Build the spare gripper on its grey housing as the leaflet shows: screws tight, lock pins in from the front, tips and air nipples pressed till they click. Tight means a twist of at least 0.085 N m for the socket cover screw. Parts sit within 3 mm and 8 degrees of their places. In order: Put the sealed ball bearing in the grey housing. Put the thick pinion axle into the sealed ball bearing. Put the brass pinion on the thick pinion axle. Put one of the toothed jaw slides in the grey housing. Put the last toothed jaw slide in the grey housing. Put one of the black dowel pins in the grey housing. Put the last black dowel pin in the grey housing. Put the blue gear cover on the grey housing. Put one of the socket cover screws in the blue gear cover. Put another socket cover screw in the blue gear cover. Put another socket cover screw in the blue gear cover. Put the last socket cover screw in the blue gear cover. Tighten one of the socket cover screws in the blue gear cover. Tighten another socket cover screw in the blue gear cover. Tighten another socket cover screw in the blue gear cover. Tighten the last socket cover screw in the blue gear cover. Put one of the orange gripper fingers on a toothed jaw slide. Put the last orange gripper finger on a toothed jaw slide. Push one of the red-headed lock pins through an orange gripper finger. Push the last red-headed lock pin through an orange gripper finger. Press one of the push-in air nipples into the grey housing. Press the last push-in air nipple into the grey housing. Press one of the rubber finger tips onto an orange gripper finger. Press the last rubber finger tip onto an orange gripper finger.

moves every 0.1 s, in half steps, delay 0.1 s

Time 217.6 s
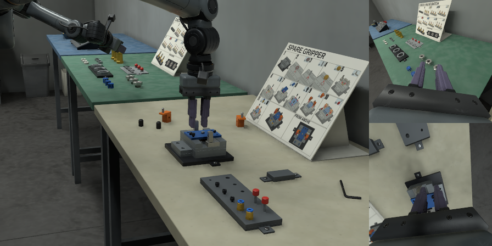C516 R504588540498600499402498482021e451495497 L430567749531538587584532456029e334523739

R521506406500526498500
R521512406500526498500
R521522408500524498500
R519532412500522498500
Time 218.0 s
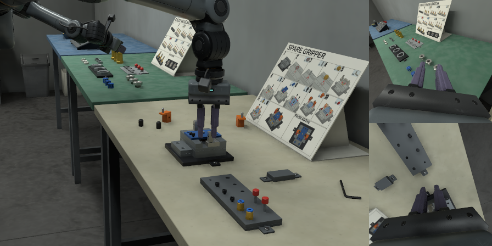C516 R508589519499600500400499502021e446497488 L430567749531538587584532456029e334523739

R515540424498520498500
R513544438498516500500
R512544458500510500500
R508540472500506498500
